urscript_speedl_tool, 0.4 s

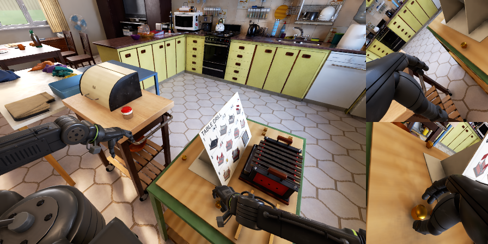R 143 613 261, -1 100 3, -25 -3 97, 40, tips 12 14 104, 20 65 105, 5 66 105, -9 34 55, -18 32 50. L -238 442 398, 7 99 8, -59 10 -80, 77, tips 13 5 104, 20 -84 105, 5 -84 105, -9 -34 55, -18 -33 50. Base. Head 36 38. Camera 655, 0 62 78, 100 0 0

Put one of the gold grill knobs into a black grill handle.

speedl(in_tool([0.001, 0.000, 0.019, 0.00, 0.00, 0.00]), a=5) # right
rq_move(130) # right
set_thumb([0.000, 0.000, 0.000]) # right
set_index([0.000, 0.000, 0.000]) # right
set_middle([0.000, 0.000, 0.000]) # right
set_ring([0.000, 0.000, 0.000]) # right
set_little([0.000, 0.000, 0.000]) # right
speedl(in_tool([0.000, 0.000, 0.000, 0.00, 0.00, 0.00]), a=5) # left
rq_move(13) # left
set_thumb([0.000, 0.000, 0.000]) # left
set_index([0.000, 0.000, 0.000]) # left
set_middle([0.000, 0.000, 0.000]) # left
set_ring([0.000, 0.000, 0.000]) # left
set_little([0.000, 0.000, 0.000]) # left
set_base([0.000, 0.000, 0.000])
set_head([0.00, 0.00])
